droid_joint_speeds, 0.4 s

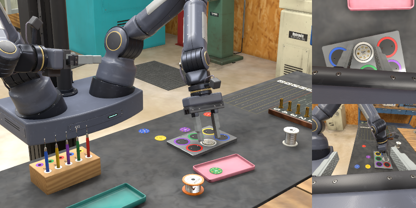R joints 31 12 11 107 51 90 47, 379 -161 293, -2 98 -19, 99 5 14, 110. L joints 14 41 26 105 108 -29 43, 550 143 35, 42 -13 -90, -31 -95 0, 43. Torso joints 538. Camera 1464 -813 657, -72 59 -37, 64 77 -1

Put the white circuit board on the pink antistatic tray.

[0.00, 0.00, 0.00, 0.00, 0.00, 0.00, 0.00, 0.00, 0.00, 0.04, -0.03, 0.00, -0.05, 0.03, 0.02, 0.61, 0.000]
